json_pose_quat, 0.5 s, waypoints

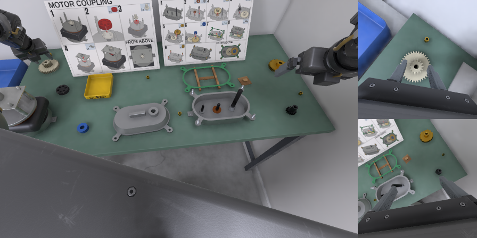R 530 -219 255, 50 5 -86, 9 -100 0, 110. L 560 820 51, 33 34 -88, 71 -71 0, 52. Base. Head 16 60. Camera 115 18 591, 48 14 -87, 27 -96 0
{"right": {"position": [0.530, -0.219, 0.255], "rotation": [0.012, -0.964, -0.045, -0.261], "gripper": 0.110}, "left": {"position": [0.560, 0.820, 0.051], "rotation": [0.096, -0.895, -0.372, -0.226], "gripper": 0.052}, "base": [0.000, 0.000, 0.000], "head": [0.274, 1.046]}

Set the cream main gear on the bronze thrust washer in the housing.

{"right": {"position": [0.529, -0.219, 0.255]}, "left": {"position": [0.560, 0.820, 0.032], "rotation": [0.096, -0.895, -0.371, -0.227]}}
